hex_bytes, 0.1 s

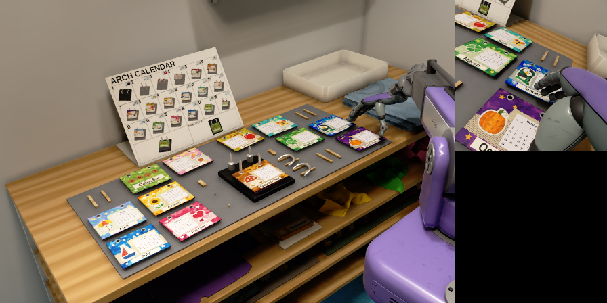R 403 729 1343, -31 93 -20, -62 -4 78, 93, tips 15 -16 118, 21 109 116, 4 111 120, -13 111 116, -28 107 95. Base. Camera 785, -3 51 86, 100 6 0

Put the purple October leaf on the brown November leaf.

7E87F6837800800800000800800800800800800800800800800800800800800800800800800
